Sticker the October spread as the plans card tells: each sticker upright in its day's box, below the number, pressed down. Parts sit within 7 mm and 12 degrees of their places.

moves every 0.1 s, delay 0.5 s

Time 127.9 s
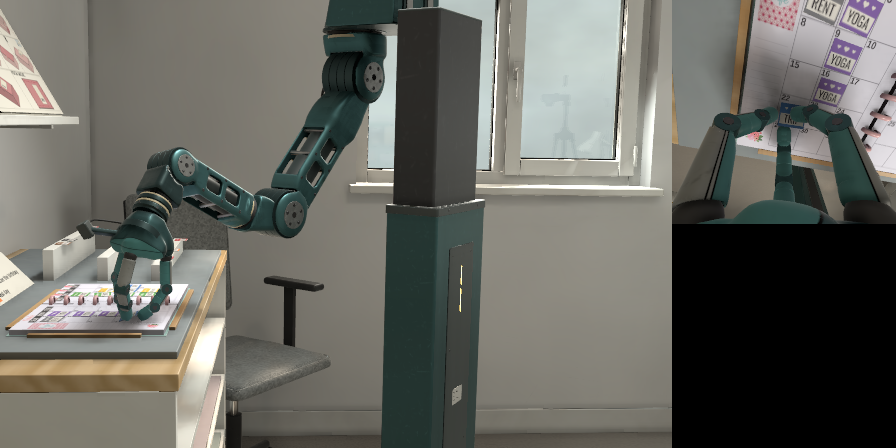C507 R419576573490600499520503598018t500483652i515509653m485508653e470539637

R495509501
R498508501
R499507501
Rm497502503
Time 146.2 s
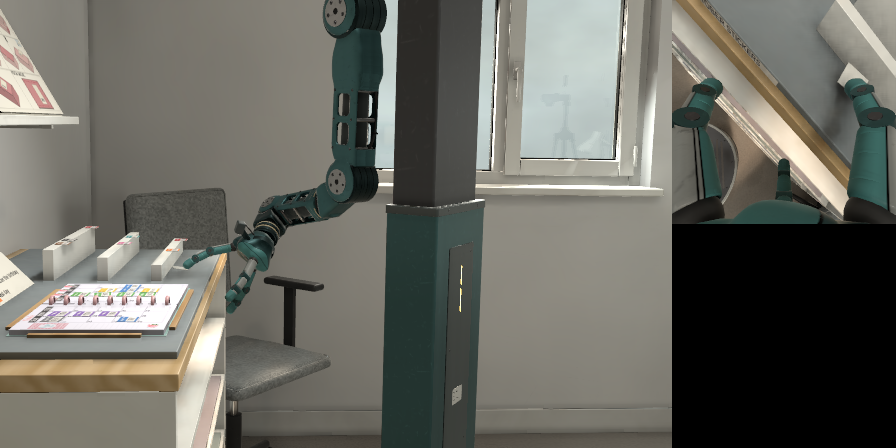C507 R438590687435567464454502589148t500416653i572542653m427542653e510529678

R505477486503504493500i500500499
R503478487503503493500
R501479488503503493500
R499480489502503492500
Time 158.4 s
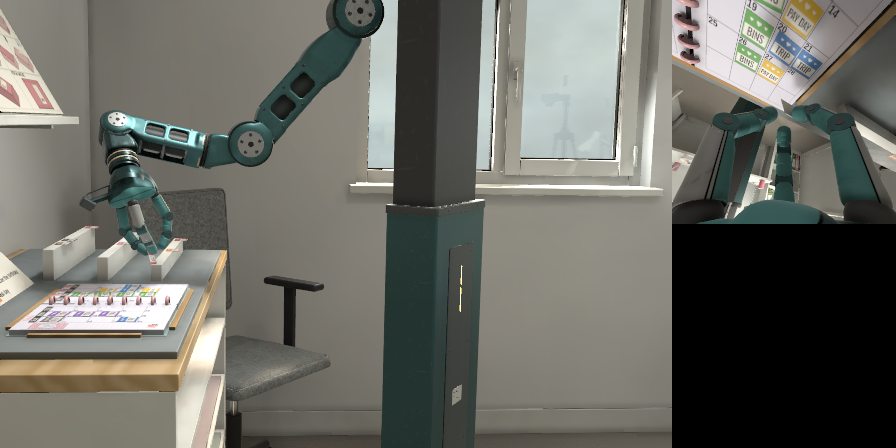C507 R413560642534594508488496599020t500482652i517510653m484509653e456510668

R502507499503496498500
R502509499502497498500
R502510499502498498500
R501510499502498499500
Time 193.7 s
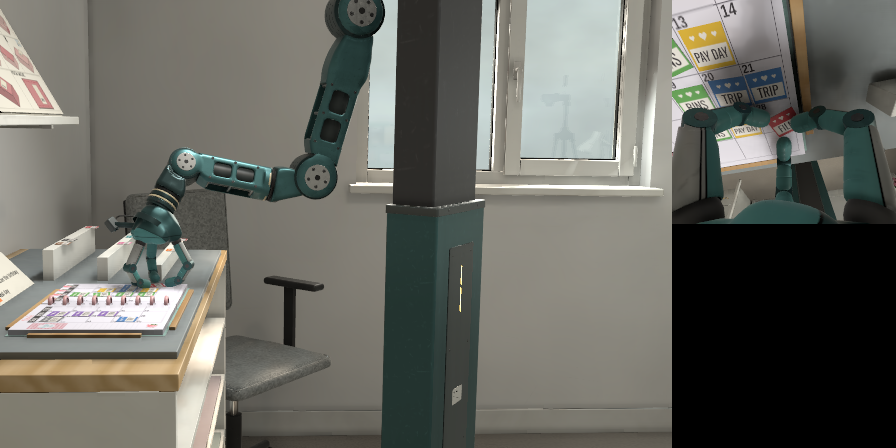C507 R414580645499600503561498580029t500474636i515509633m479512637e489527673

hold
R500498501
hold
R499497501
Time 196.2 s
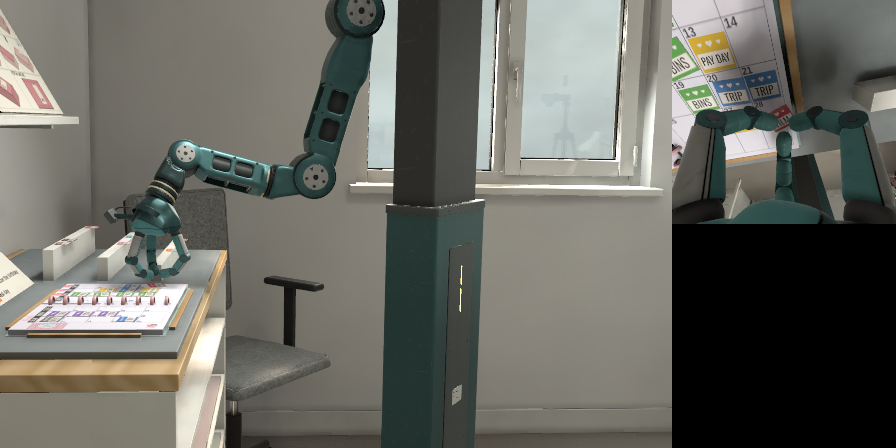C507 R413576646498600503560498580018t500483636i514508636m485509636e489526674

R500501502499481502500
R500501502499482503500
R500501501498482503500
R500501502498482503500
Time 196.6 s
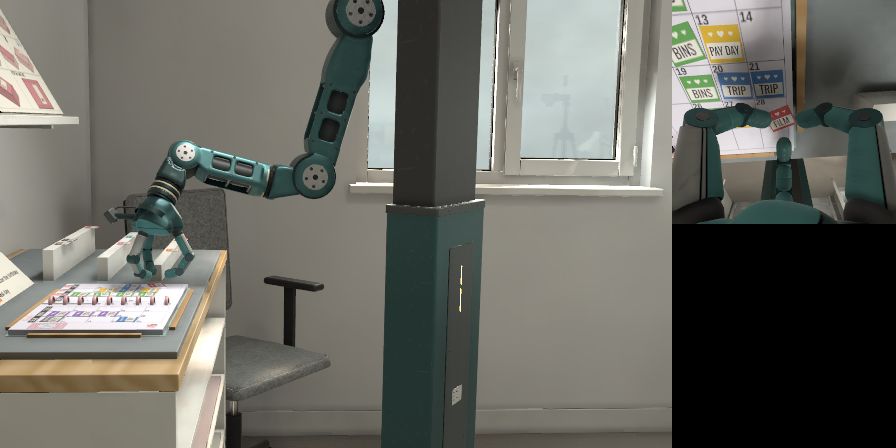C507 R413577647494600501544502590034t500475636i522512636m478513636e488526675

R499500502498483502500
R499500501498484502500
R500502501499487502500
R500504501499490501500
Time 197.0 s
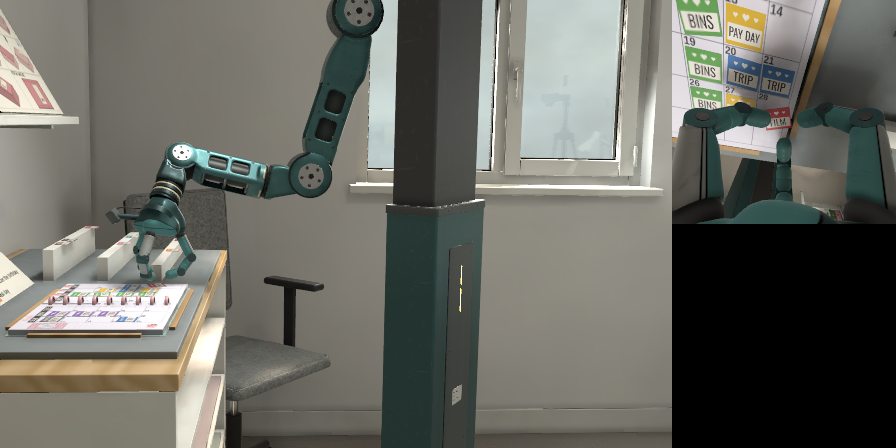C507 R413577647490599497517505598034t500475637i522513636m478513636e486526676

R500503501500494501500
hold
R501501500500500500500
R500500500
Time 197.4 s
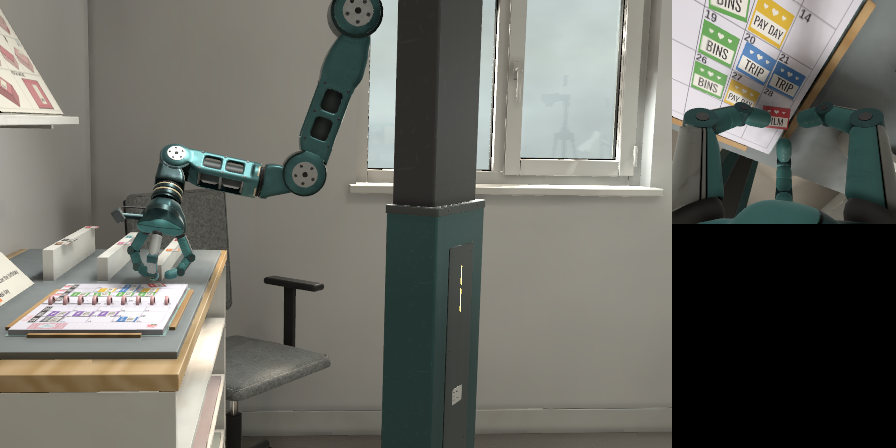C507 R413577648488599491491508599034t500475637i522513636m478513636e484525676

hold
R499502500
R499504501500499500500
R500504501
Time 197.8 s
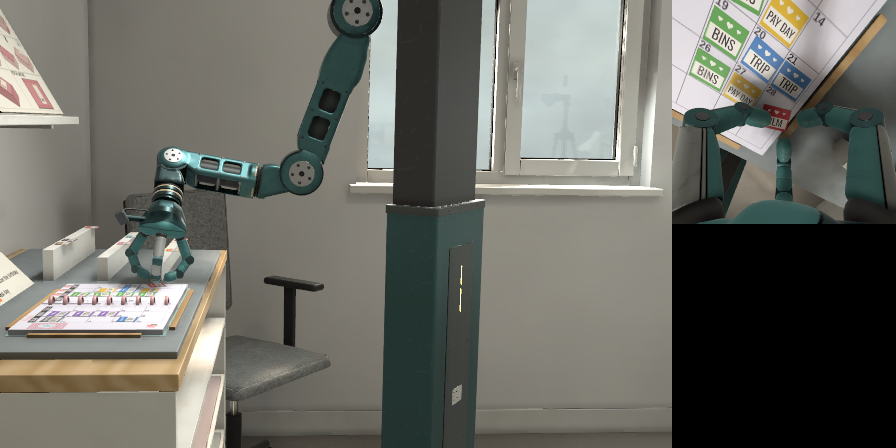C507 R413578648487599490484508598034t500475637i522513636m478513636e483525676

R500503500
R499503499
R498501498
R498500498
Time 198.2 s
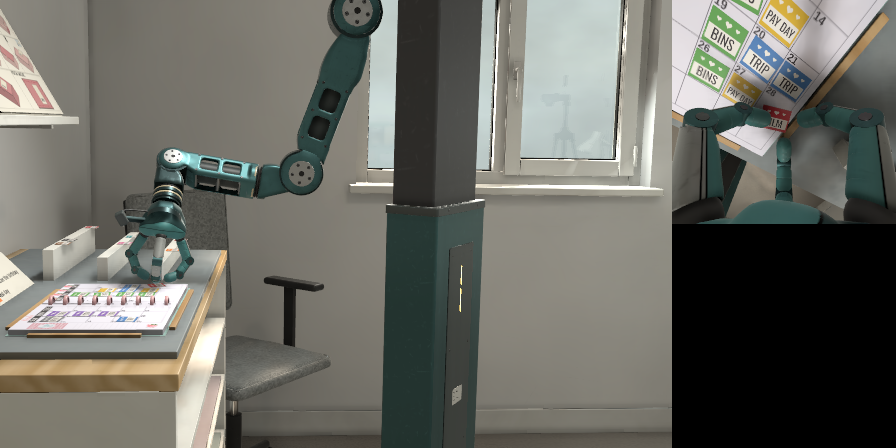C507 R413579648488599490484508598034t500475637i522513636m478513636e483525676

R498500498
R498499499
R499498499
R500497499
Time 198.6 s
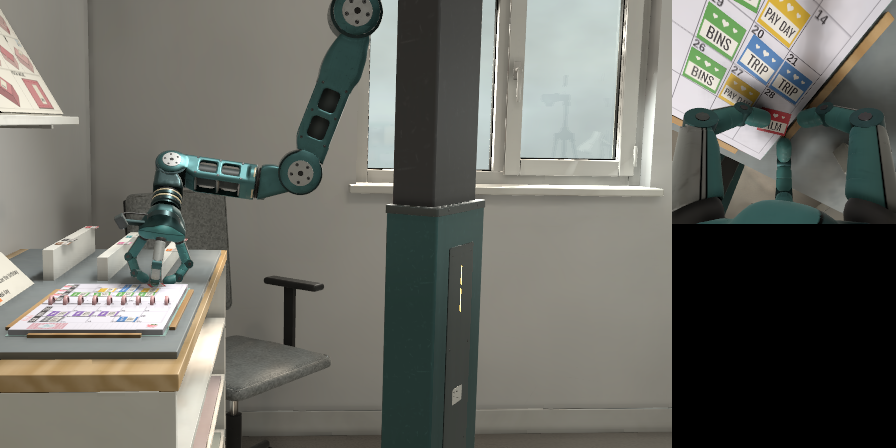C507 R412580648488599490483508598034t500475637i522513636m478513636e482525676

R500497499
R500498499
hold
hold
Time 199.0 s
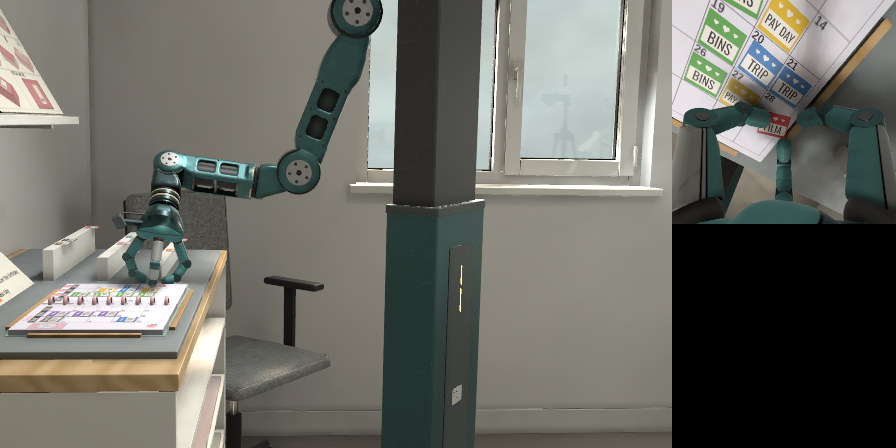C507 R411580647488599490483508598034t500475637i522513636m478513636e481524676

R500498500500503499500t500499500i501501500m499500500
R501496499501506499500t500495500i505503500m496503500
R502497499501511498500t500495500
R502499499501516497500
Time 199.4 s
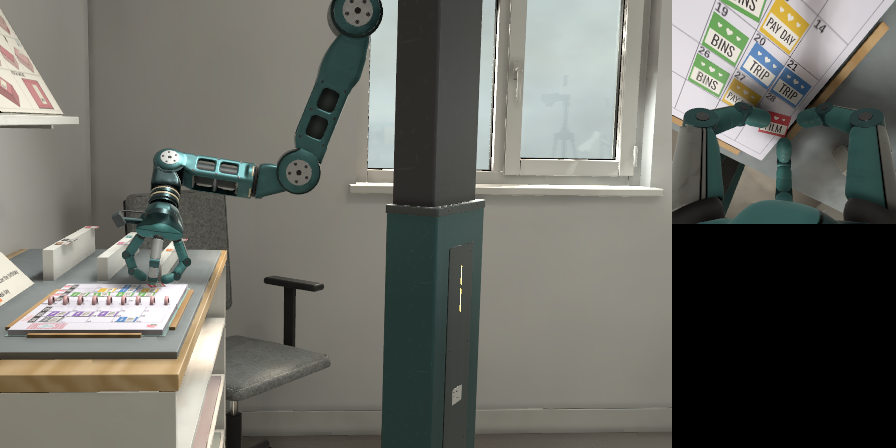C507 R411579647488599490483508598034t500475637i522513636m478513636e481524676

R501500499502519497500
R501501499502519497500
R501501499502519498500
R502501499502519498500
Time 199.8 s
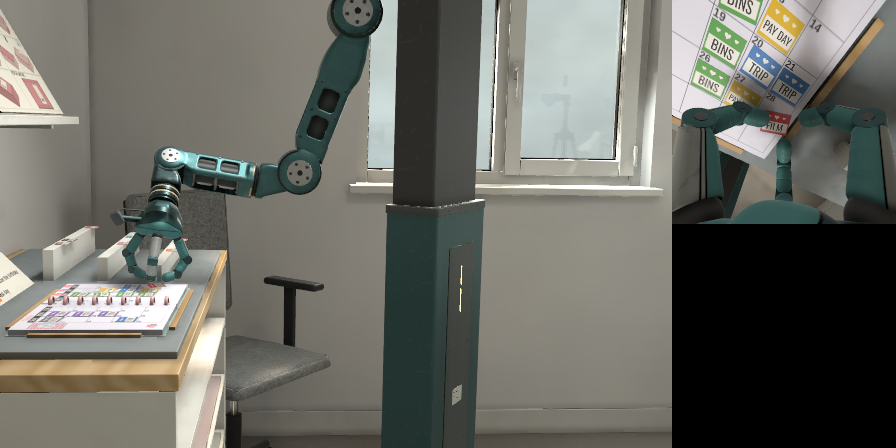C507 R412578647489599492493507599042t500471637i525515636m475515636e483525676

R502500498502518497500
R502500498501518497500
R501500499501518498500
R501501499502516498500
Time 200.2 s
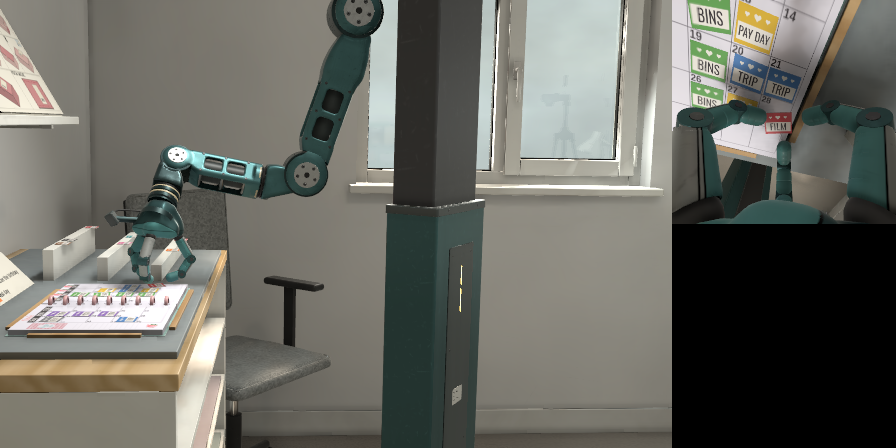C507 R412578646492600497521504598045t500470637i527515636m474515636e486526675

R501502499502513498500
R501502499501509498500
R501501500500505499500
hold
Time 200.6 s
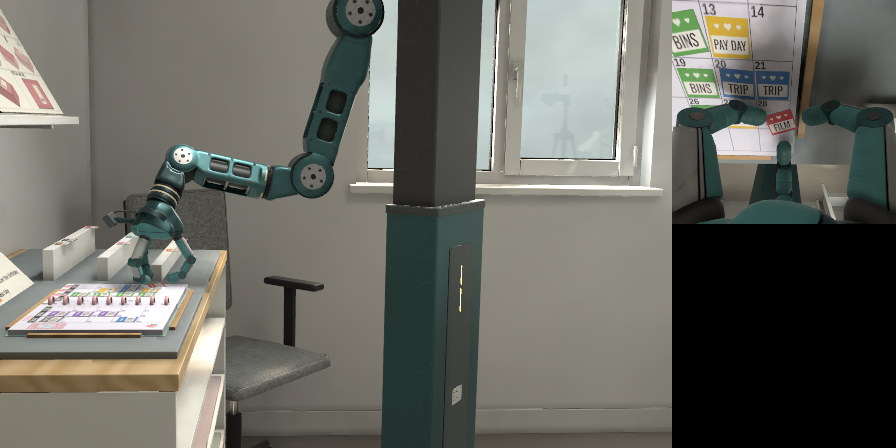C507 R413578646496600501547501588045t500470637i527515636m474515636e488526674

hold
hold
R500502501
R500504501
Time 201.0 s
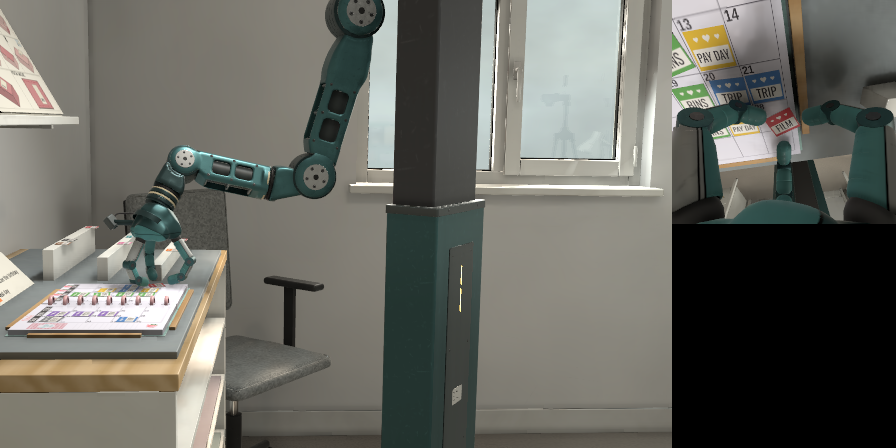C507 R413579646499600503559498581045t500470637i527515636m474515636e489526674

R500504501
R500504500
hold
Rt500498501i499499500
Rt500500501i496498498m503498499
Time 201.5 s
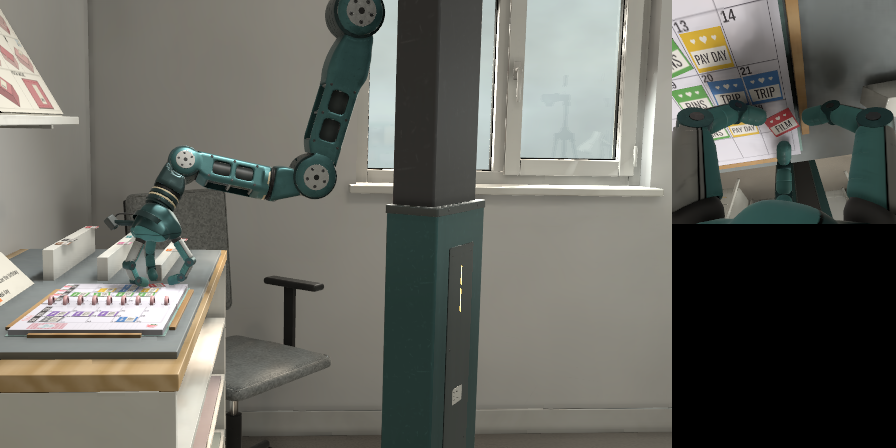C507 R414580646499600503559498580045t500470637i527515636m474515636e489526674

Rt500502499i494496497m506497498
Rt500504499i494496498m507496498
Rt500504498i495497498
Rt500504499i496498499m505497499
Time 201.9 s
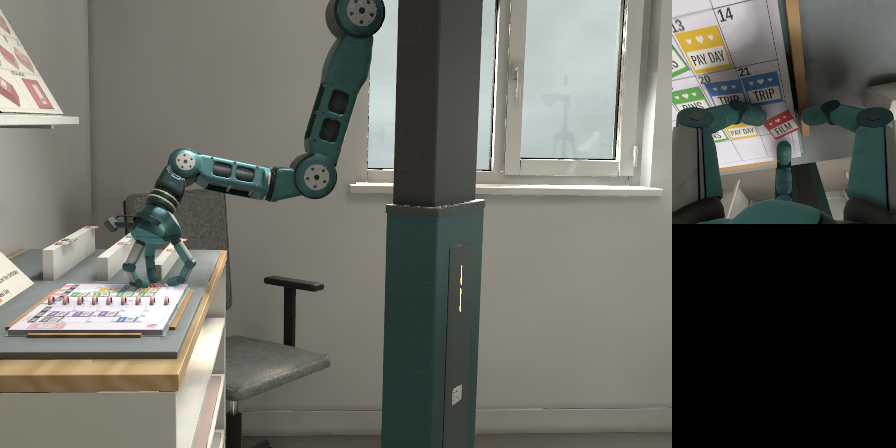C507 R413580646498600503559499580044t500470636i527515636m474515636e489526674

hold
Rt500504500i497498500
Rm506497498
Rt500505499i498499500
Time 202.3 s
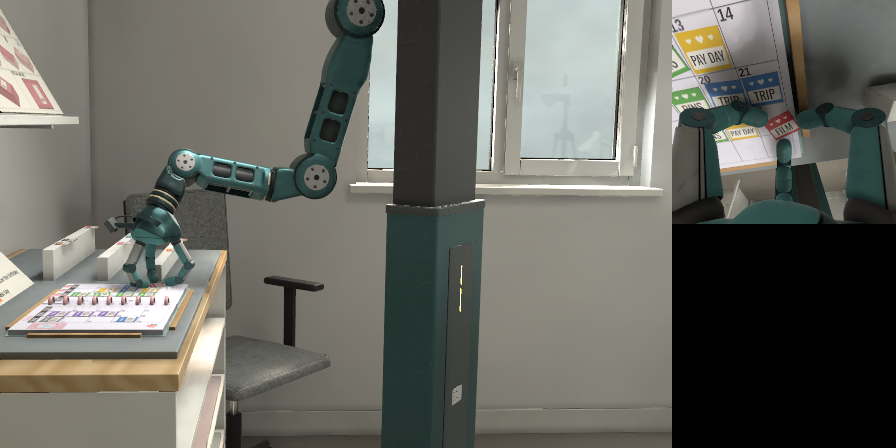C507 R414581646499600503559499580033t500473635i520512634m479512635e489526674

hold
hold
R500501500
R500500500
R500499501
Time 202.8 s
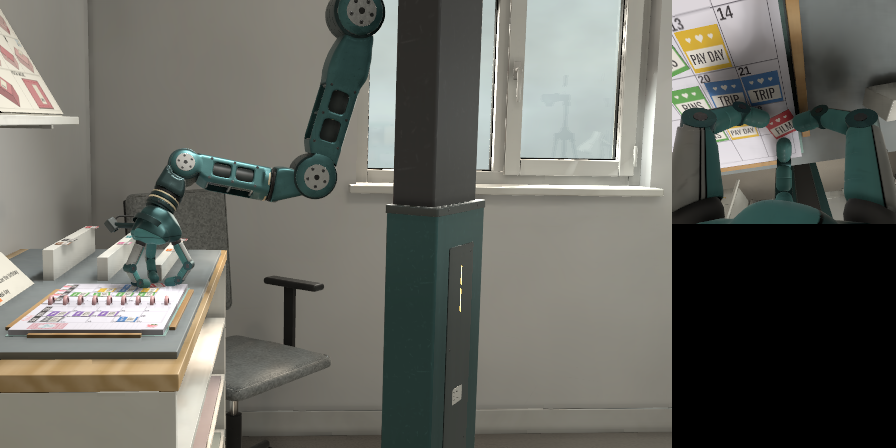C507 R413580646498600503559499581030t500473636i516509633m479512636e489526674

hold
R499498500
R499497500
R499497501
R499497501
R500498501t500504499i498499500m505497498
R500498501i497498500
